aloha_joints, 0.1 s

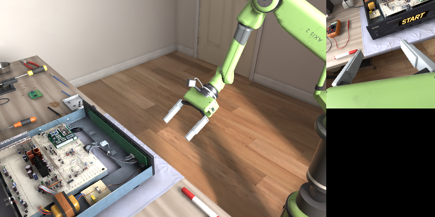R joints 33 54 111 80 64 -1, 472 -77 112, 65 54 -53, 64 -77 0, 104. Camera 456 575 637, 8 -82 -57, -100 -7 -3
[0.572, 0.946, 1.940, 1.404, 1.122, -0.009, 1.00]

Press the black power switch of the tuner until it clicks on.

done
